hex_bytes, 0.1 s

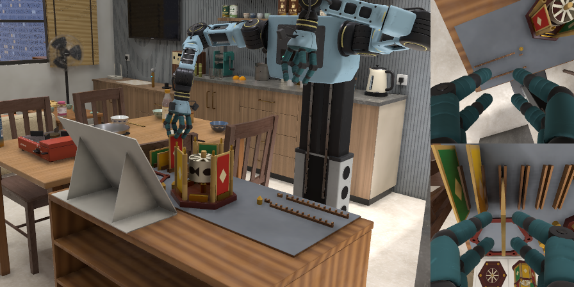R -141 439 1791, -13 98 -13, 72 0 -69, 22, tips 18 -19 131, 19 19 131, -19 18 131, -19 -19 131. L 235 167 1387, -16 98 -8, -45 0 89, 24, tips 19 20 131, 19 -20 131, -19 -20 131, -19 20 131. Base. Camera 590, 0 25 97, 100 -2 0

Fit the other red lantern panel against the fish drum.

7FD80880880986B800CD1800800800800800800800800800800800800800800800800800800C9F800800800800800800800800800800800800800800800
